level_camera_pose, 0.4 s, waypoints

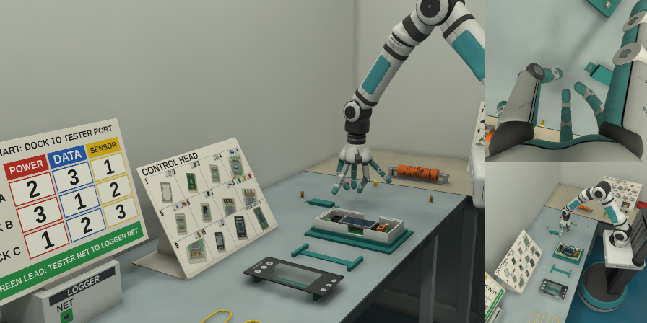R 351 543 1747, -2 100 0, -49 -1 87, 30, tips 0 -23 147, 111 -36 131, 13 18 146, -13 19 146, -113 -37 129. Base. Camera 616, -1 25 97, 100 3 0
R588636687498600500451499587030t500500500i500500500m500500500r500500500l500500500 B500500500

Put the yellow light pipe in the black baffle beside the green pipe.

R606636720499600500477499597030i502499498l501501501
